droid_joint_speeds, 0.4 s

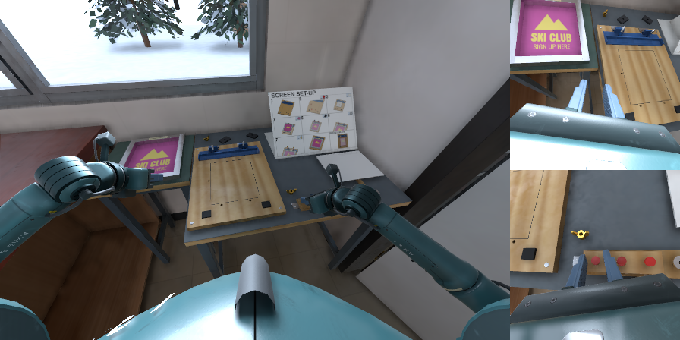R joints 16 44 -33 121 -149 65 23, 474 -184 35, 61 26 -75, 40 -92 0, 30. L joints 10 60 -10 133 -139 74 38, 462 298 152, 72 -7 -70, -9 -100 1, 31. Torso joints 373. Base. Head 0 43. Camera 112 0 506, 73 0 -68, 0 -100 0

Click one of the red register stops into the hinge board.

[0.00, 0.00, 0.00, 0.00, 0.00, 0.00, 0.00, 1.00, 0.00, 0.00, 0.00, 0.00, 0.00, 0.00, 0.00, 0.72, 0.000, 0.000, 0.000, 0.000, 0.00, 0.00]
